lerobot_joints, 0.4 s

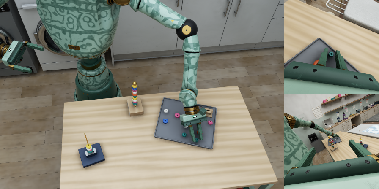R joints 24 55 -39 120 146 -49 124, 345 -82 317, 2 100 -7, 99 -3 -14, 110. L joints 35 74 -85 68 -17 -19 -40, 402 673 35, 64 37 -67, 52 -86 1, 25. Torso joints 474. Base. Camera 1075 565 1204, -59 -14 -80, -23 97 0
{"right_j1.pos": 23.5, "right_j2.pos": 54.7, "right_j3.pos": -39.5, "right_j4.pos": 120.5, "right_j5.pos": 145.8, "right_j6.pos": -49.4, "right_j7.pos": 123.9, "right_grip.pos": 100, "left_j1.pos": 34.7, "left_j2.pos": 74.1, "left_j3.pos": -84.7, "left_j4.pos": 67.8, "left_j5.pos": -17.5, "left_j6.pos": -19.4, "left_j7.pos": -40.2, "left_grip.pos": 23, "t1.pos": 473.6, "forward.pos": 0.0, "left.pos": 0.0, "turn_left.pos": 0.0}

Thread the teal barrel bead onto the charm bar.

{"right_j1.pos": 23.5, "right_j2.pos": 54.6, "right_j3.pos": -39.5, "right_j4.pos": 120.5, "right_j5.pos": 145.9, "right_j6.pos": -49.5, "right_j7.pos": 123.9, "right_grip.pos": 100, "left_j1.pos": 33.2, "left_j2.pos": 72.6, "left_j3.pos": -83.5, "left_j4.pos": 65.7, "left_j5.pos": -19.9, "left_j6.pos": -19.1, "left_j7.pos": -38.2, "left_grip.pos": 23, "t1.pos": 473.7, "forward.pos": 0.3, "left.pos": -0.1, "turn_left.pos": 0.0}
